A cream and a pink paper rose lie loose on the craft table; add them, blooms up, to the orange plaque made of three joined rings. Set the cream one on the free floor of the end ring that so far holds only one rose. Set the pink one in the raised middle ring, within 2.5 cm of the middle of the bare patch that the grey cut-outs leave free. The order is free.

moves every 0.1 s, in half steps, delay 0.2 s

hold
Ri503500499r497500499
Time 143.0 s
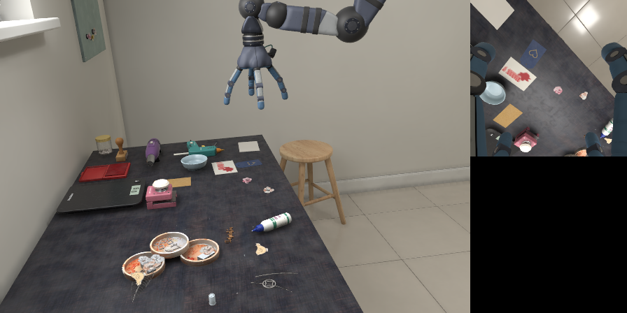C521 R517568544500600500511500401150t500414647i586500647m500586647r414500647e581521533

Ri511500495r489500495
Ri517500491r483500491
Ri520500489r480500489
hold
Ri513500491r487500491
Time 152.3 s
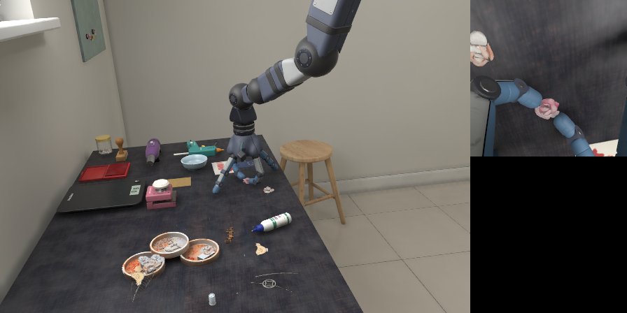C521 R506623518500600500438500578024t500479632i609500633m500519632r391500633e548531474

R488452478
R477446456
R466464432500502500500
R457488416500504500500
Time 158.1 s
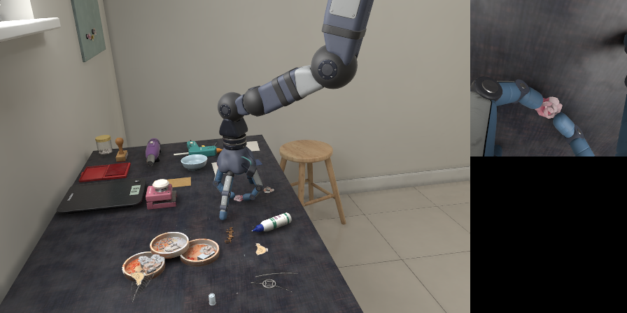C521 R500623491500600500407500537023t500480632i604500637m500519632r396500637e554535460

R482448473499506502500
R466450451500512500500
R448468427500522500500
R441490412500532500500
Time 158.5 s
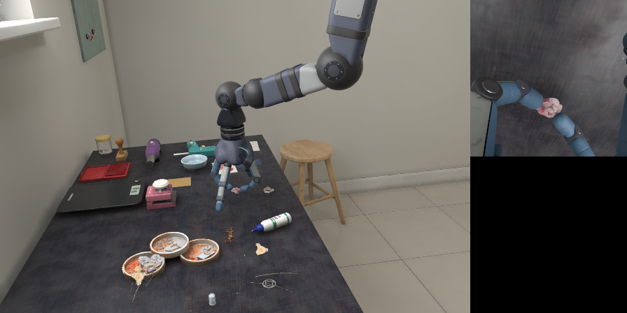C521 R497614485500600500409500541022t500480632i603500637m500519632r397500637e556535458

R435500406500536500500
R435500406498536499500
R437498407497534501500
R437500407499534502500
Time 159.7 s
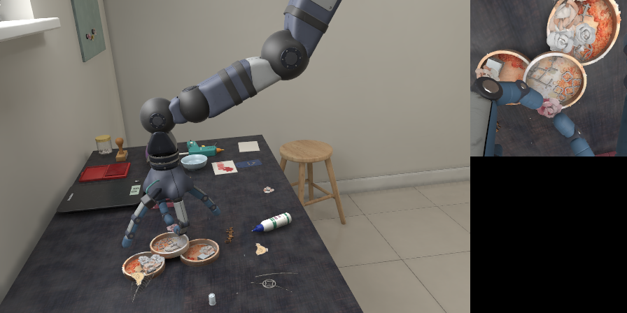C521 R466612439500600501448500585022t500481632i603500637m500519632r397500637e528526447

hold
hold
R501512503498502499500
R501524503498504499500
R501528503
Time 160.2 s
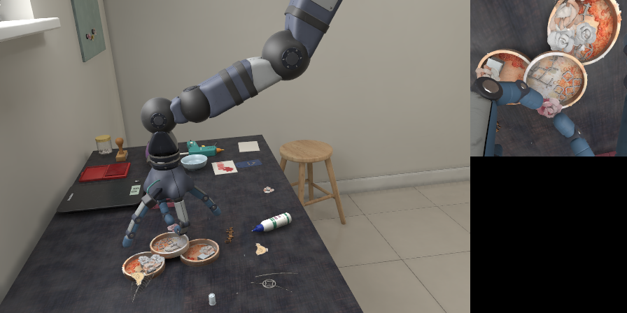C521 R466612439500600500448500585022t500481632i603500637m500519632r397500637e527526447

R502524501
R499514502
hold
hold
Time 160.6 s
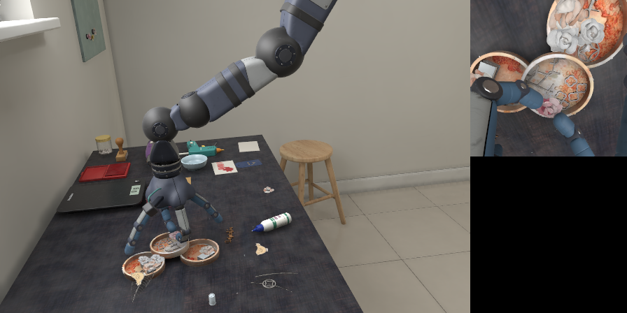C521 R466618439501600500450501586022t500481632i603500637m500519632r397500637e524524447

hold
R501502498
R501502498502500501500t500501500m500499500
R501502498t500499500m500501500
hold
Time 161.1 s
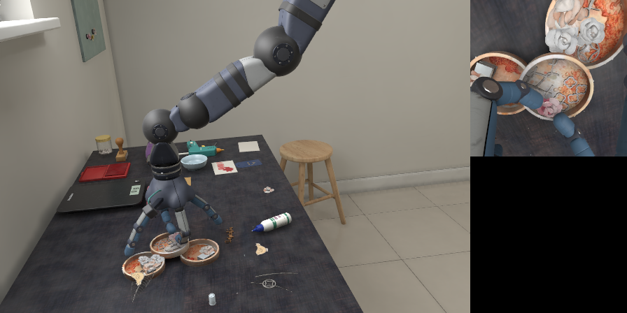C521 R466618439500600500450500586022t500481632i603500637m500519632r397500637e524524447

Rt500498500m500502500
R500498500t500498500m500502500
R500494500t500496500i504500498m500504500r496500498
R500492500t500497500i507500495r493500495
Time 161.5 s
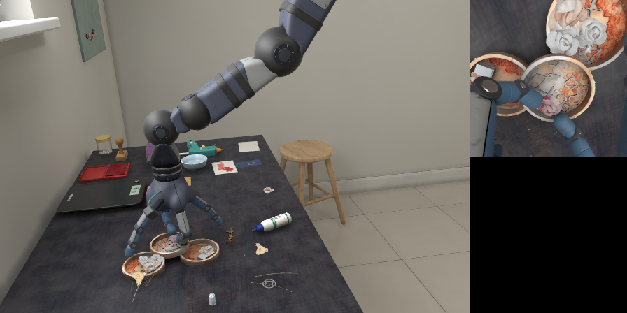C521 R466618439500600500450500586025t500479632i603500637m500520632r397500637e525524447

R500494500i508500494m500503500r492500494
Ri506500495r494500495
Ri505500496r495500496
Ri503500497r497500497
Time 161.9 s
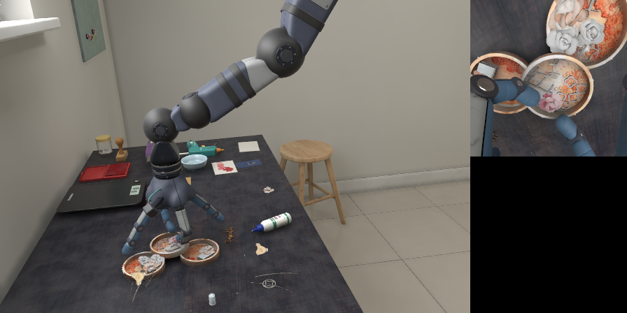C521 R466617439500600500449500586031t500476632i610500633m500524632r390500633e526525447

R500496500t500498500m500502500
R502484504t500497500m500503500r499500499
R509472511498504499500i504500497
R529476532498516499500i504500496
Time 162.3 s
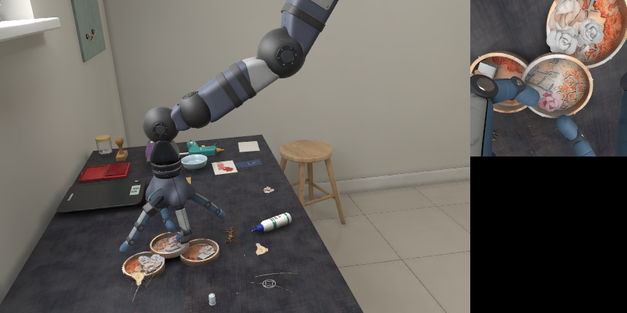C521 R466616439500600500449500586035t500474632i611500633m500525632r386500630e527525447

R548488554500528500500
R564498569500536500500i504500496
R567500576500540500500i502500498
R570500578500542500500
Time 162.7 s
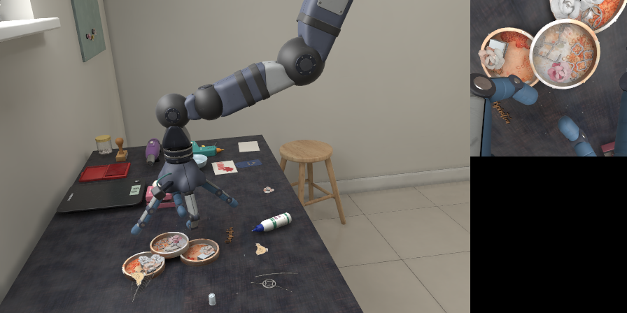C521 R473612447500600500462500593038t500473632i611500632m500527632r385500629e536530450

R570502575501544498500
R570502575501542498500
R567500576500542500500i502500498
R569500577500542500500
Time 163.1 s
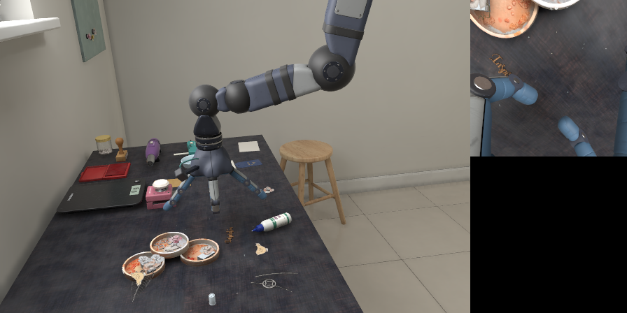C521 R490612466500600499497501600038t500473632i610500633m500527632r385500629e554535455

R568500574501542498500
R568500574501542498500i505500495
R567500576501542498500
R565500575501540498500
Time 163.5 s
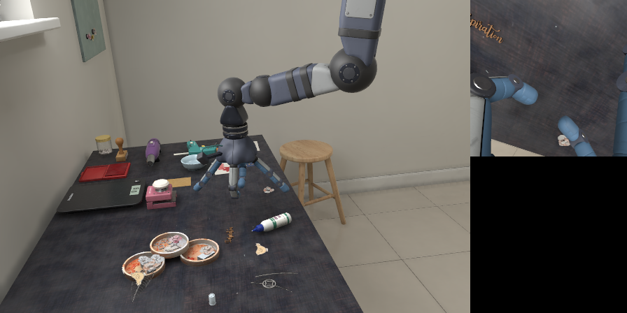C521 R505612483500600499528501596038t500473632i609500634m500527632r385500629e564536455

R560500569500538500500
R552500556502532501500
R537498542503522499500
R517498521501512498500
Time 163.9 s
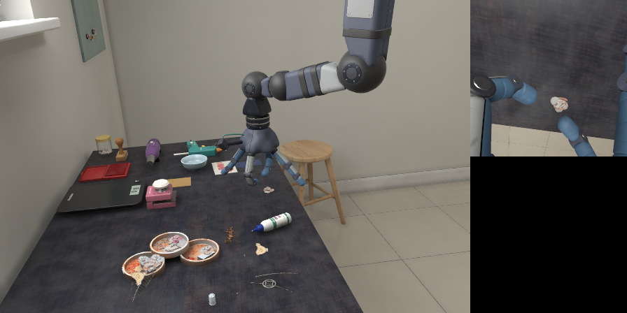C521 R518613497499600499553501585038t500473632i610500634m500527632r385500629e567536454

R504498508
hold
hold
hold
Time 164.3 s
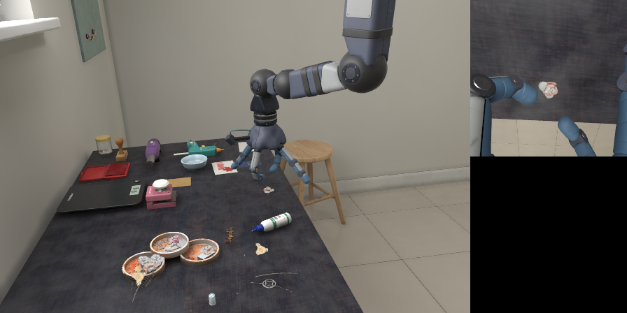C521 R520612500500600500558500581038t500473632i610500634m500527632r385500629e567536454

hold
R500512500500502500500
R502526501500506500500
R502538501
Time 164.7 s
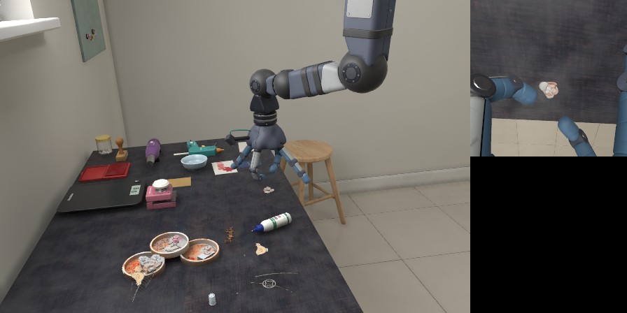C521 R520613500500600500558500581038t500473632i610500634m500527632r385500629e567536454

R500544500
R501540498
R501528498
R500514500
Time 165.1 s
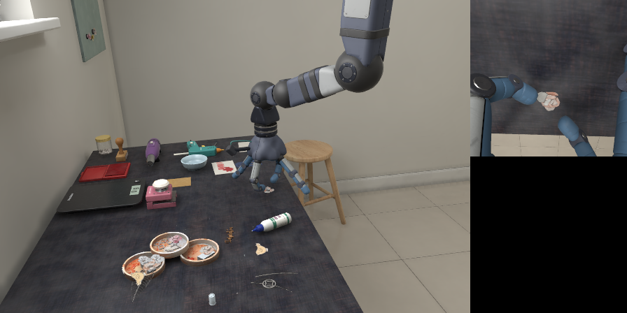C521 R520622500500600499560500580038t500473632i610500634m500527632r385500629e565536456

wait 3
Rt500503500m500497500
R500502500t500505500m500495500
hold
Rt500504500m500495500
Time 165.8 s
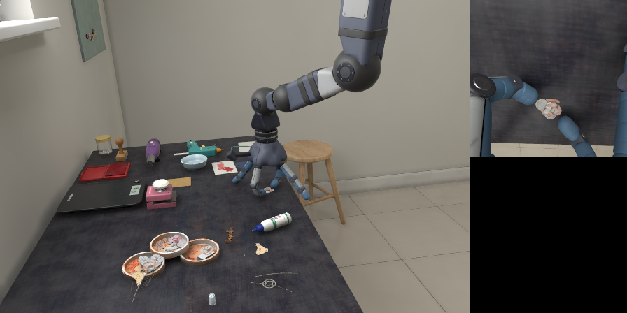C521 R520624500500600500560500580036t500474632i610500634m500526632r385500629e564536456

Rt500503500m500495500
Rt500503500m500495500
Rt500499499m500499499
Rt500500499i503500498m500497498r504500504
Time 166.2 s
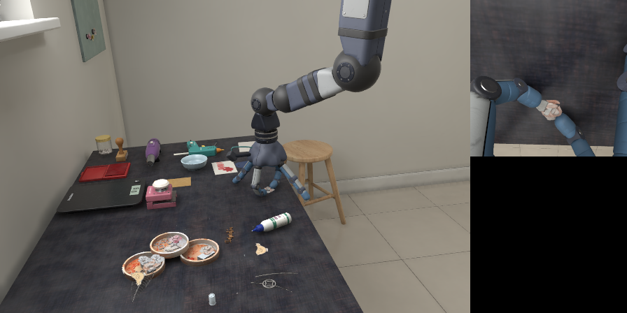C521 R520624500500600500560500580026t500479633i610500634m500521633r385500629e564536456

Ri501500499r506500505
Rt500503500i499500500m500497499r506500505
Ri498500502
Ri495500503r505500503
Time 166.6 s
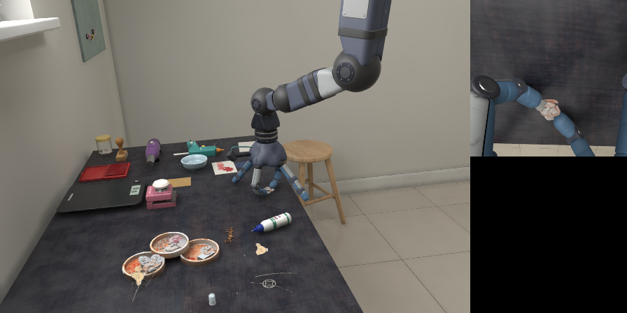C521 R520624500500600500560500580025t500478632i610500633m500519632r390500633e564536456

R500498500t500502499i494500504r504500503
R500484500i496500503r505500503
R498464496501500498500i497500502
R487450479
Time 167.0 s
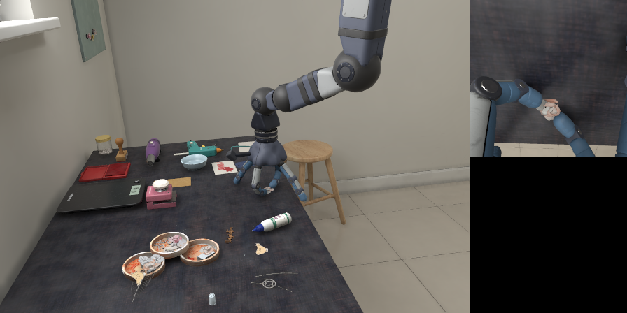C521 R520622500500600500560500580024t500479632i605500637m500519632r395500636e565536456

R471446457
R456466432500502500500
R447488417
R443498409
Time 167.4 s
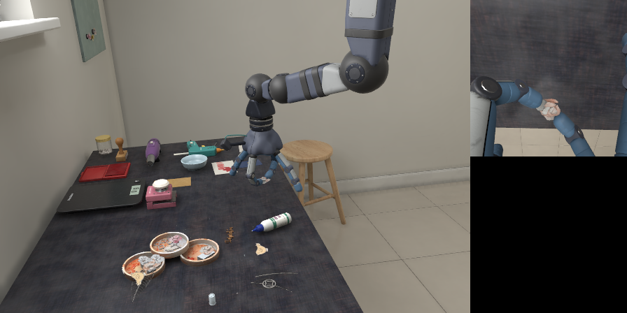C521 R515612492500600501560499580024t500479632i603500638m500519632r397500638e568536453

R440498410
R440500410
R440500410
R440500410
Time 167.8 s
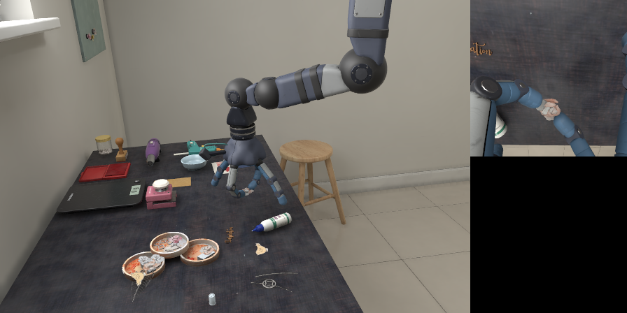C521 R503612472501600501561499580024t500479632i603500638m500519632r397500638e565536453

R439498411
R440500410499502502500
R440500410
R441500412
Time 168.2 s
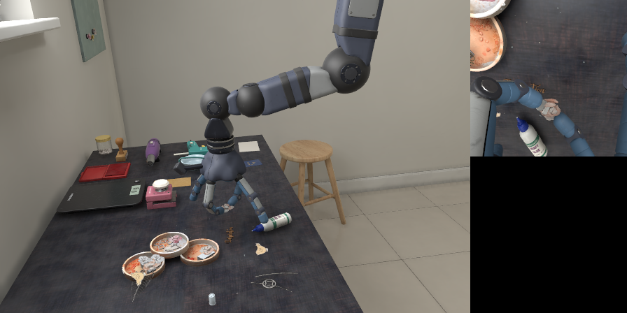C521 R490613453500600501561499579024t500479632i603500638m500519632r397500638e555535452

R443498419
R456498432
R468500450
R483500474
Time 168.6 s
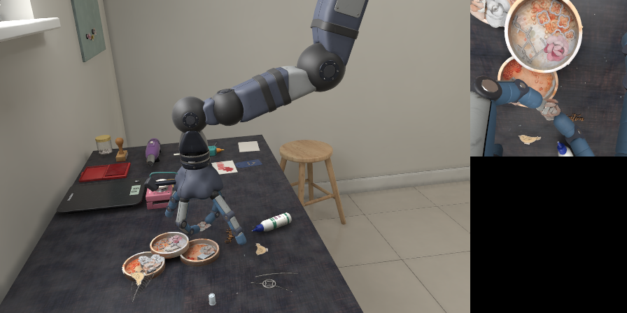C521 R479612435500600501561499579024t500479632i603500638m500519632r397500638e542532447

hold
hold
hold
R499510502498498499500
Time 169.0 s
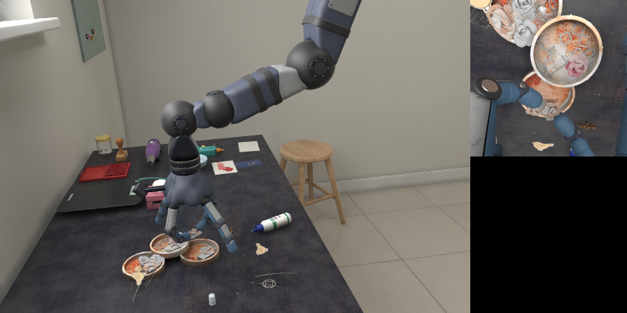C521 R477612432500600500561500579024t500479632i603500638m500519632r397500638e539531446

R501520503498496499500
R501530503500496500500
R502534501
R500530500
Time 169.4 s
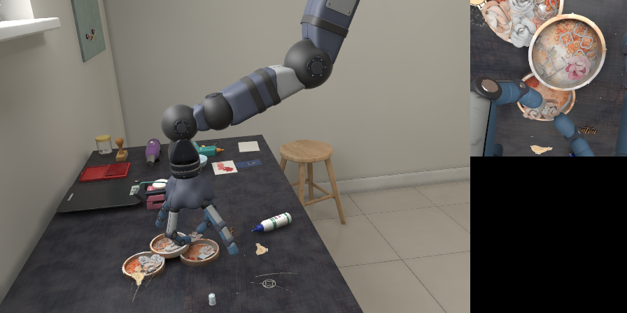C521 R477615433501600500560500580024t500479632i603500638m500519632r397500638e538531446

R500522500
R500512500
hold
hold
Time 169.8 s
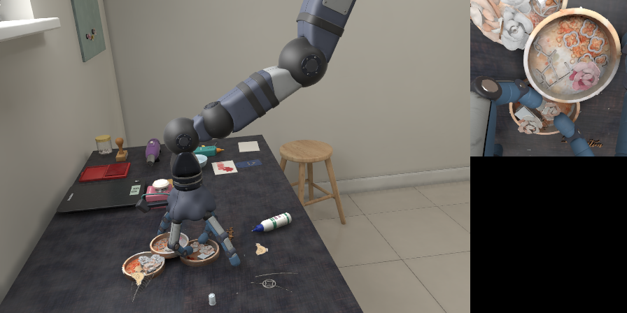C521 R477621433501600500559500580024t500479632i603500638m500519632r397500638e535529445

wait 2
R499502497t500501500m500499500
Rt500499500m500501500
R498502499
R500500500t500498500m500501500
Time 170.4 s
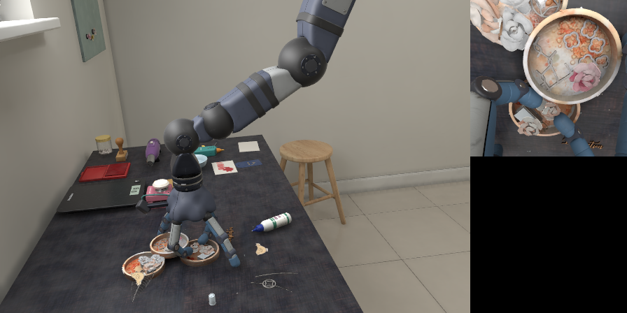C521 R477622432500600500559500580024t500479633i603500638m500520632r397500638e535529445

R500498500t500498500i502500499m500503500r498500499
R500494500t500496500i507500495m500505500r493500496
R500490500i509500494r492500494
R500484500i508500494r492500494
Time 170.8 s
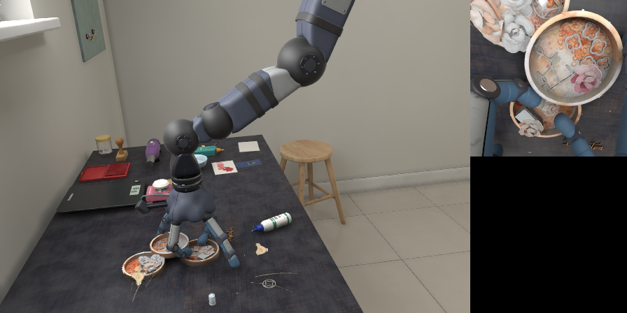C521 R477621432500600500559500580028t500477633i604500637m500521632r396500637e535529445

R500478500i506500495r496500496
R500464500r497500498
R502448501i502500498r496500496
R502436501
